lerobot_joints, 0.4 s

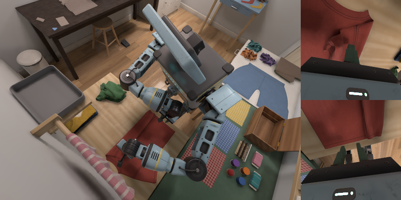R joints 113 -15 -95 107 -96 94 -74, 249 120 846, 3 -9 -100, 27 -96 9, 34. L joints 103 35 -84 92 -104 71 -106, 578 138 802, 16 -22 -96, 28 -93 26, 0. Torso joints 373. Base. Camera 608 267 1709, -36 -32 -87, -82 55 14
{"right_j1.pos": 112.7, "right_j2.pos": -14.8, "right_j3.pos": -95.1, "right_j4.pos": 106.9, "right_j5.pos": -95.9, "right_j6.pos": 93.7, "right_j7.pos": -73.6, "right_grip.pos": 31, "left_j1.pos": 103.2, "left_j2.pos": 35.4, "left_j3.pos": -84.2, "left_j4.pos": 91.6, "left_j5.pos": -104.2, "left_j6.pos": 70.9, "left_j7.pos": -106.4, "left_grip.pos": 0, "t1.pos": 373.4, "forward.pos": 0.0, "left.pos": 0.0, "turn_left.pos": 0.0}

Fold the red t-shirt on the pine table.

{"right_j1.pos": 112.7, "right_j2.pos": -14.8, "right_j3.pos": -95.1, "right_j4.pos": 106.9, "right_j5.pos": -95.9, "right_j6.pos": 93.7, "right_j7.pos": -73.6, "right_grip.pos": 31, "left_j1.pos": 101.7, "left_j2.pos": 35.4, "left_j3.pos": -84.7, "left_j4.pos": 91.0, "left_j5.pos": -105.4, "left_j6.pos": 69.1, "left_j7.pos": -106.8, "left_grip.pos": 0, "t1.pos": 373.4, "forward.pos": 0.3, "left.pos": -0.1, "turn_left.pos": 0.0}
